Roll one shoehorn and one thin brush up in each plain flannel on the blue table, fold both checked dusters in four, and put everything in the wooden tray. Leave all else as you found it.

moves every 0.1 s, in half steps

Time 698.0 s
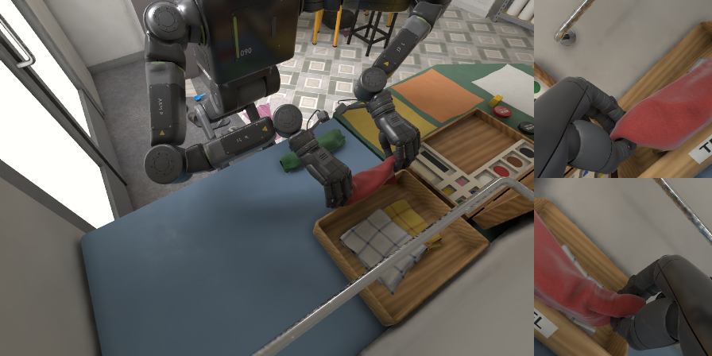C555 R541635330525588459561453436000t515542623i522556626m504556625r487550622l472552609e438622349 L583635354525587459471548583000t516459623i521444625m504445625r487449622l472447609e610573450

R526498454491500495500 L526496456493500496500
R526498456493500496500 L526498456493500496500
R523498457493500496500 L526500456493500496500e493506478
R524500455493500496500 L525502458493500496500e493504478
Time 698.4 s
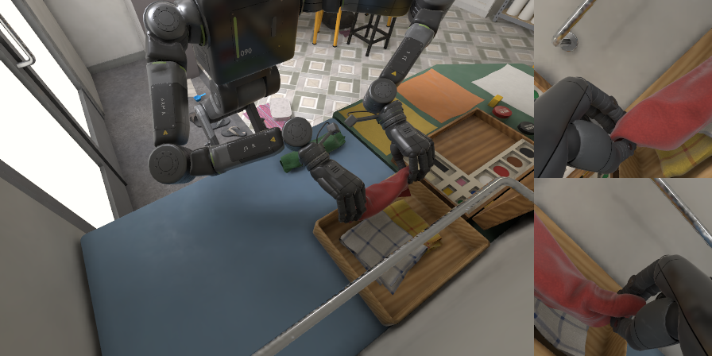C555 R548635320527585455560448439000t515542623i522556626m504556625r487550622l472552609e442621348 L589635345528585455473552581000t516459623i521444625m504445625r487449622l472447609e609575447

R524504455495500496500 L524502455495500496500
R526504456495500496500 L525504458495500496500
R526504456495500496500e520492498 L526504456494500498500
R526506456495500496500e522490497 L526506456494500498500
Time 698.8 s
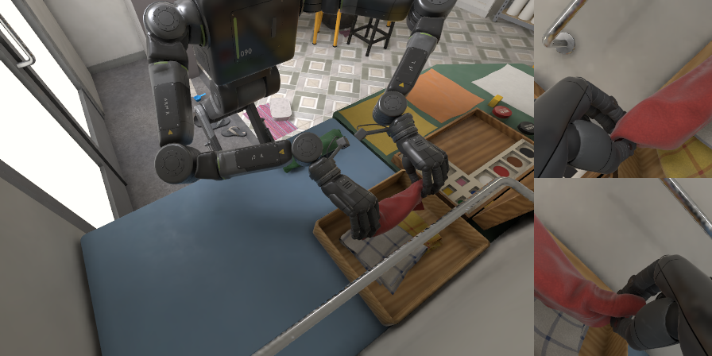C555 R553637310529582452559445441000t515542623i522556626m504556625r487550622l472552609e446620348 L595637335530582452474556579000t516459623i521444625m504445625r487449622l472447609e607577442

R525506458495500496500 L524506455495500496500
R526508456495500496500 L525506458495500496500
R524506455 L525506458e484514471
R526508456497500497500 L526508456496500499500e483512471
